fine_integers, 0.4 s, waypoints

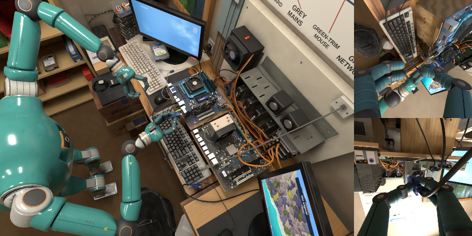R 653 -63 998, 95 32 -4, -32 94 -10, 4, tips 0 -6 141, 12 13 147, -12 16 147. L 553 107 1002, 43 -64 -63, 81 -4 59, 30, tips 0 24 130, 12 -23 131, -12 -23 131. Base. Camera 530 -395 1776, 16 38 -91, 94 -34 2
65315,-6349,99821,-3446,15781,1715,351,0,-609,14075,1151,1288,14683,-1152,1615,14749,55349,10741,100222,17963,13661,-617,2982,0,2397,12980,1151,-2277,13075,-1152,-2312,13085,0,0,0

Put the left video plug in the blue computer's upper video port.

65766,-7204,99959,-5171,15388,2990,0,0,1407,12871,1151,-1018,13483,-1151,-991,13449,55367,10723,100238,17991,13658,-604,2978,0,2353,12973,1152,-2237,13066,-1151,-2272,13077,20,4,1
